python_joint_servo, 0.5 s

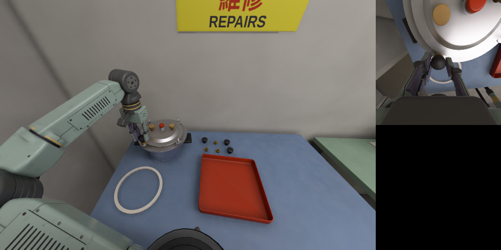R joints -75 103 73 101 73 104 167, 664 184 179, 0 0 -100, -29 -96 0, 32. Torso joints 618. Base. Camera 242 -4 561, 79 -4 -61, -5 -100 0
arm.servo_j([-1.315, 1.798, 1.267, 1.770, 1.280, 1.814, 2.908])
arm.gripper.move(0.032)
torso.move(0.618)
base.move(0.000, 0.000, 0.000)

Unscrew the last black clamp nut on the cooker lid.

arm.servo_j([-1.342, 1.896, 1.343, 1.769, 1.204, 1.719, 1.904])
arm.gripper.move(0.023)
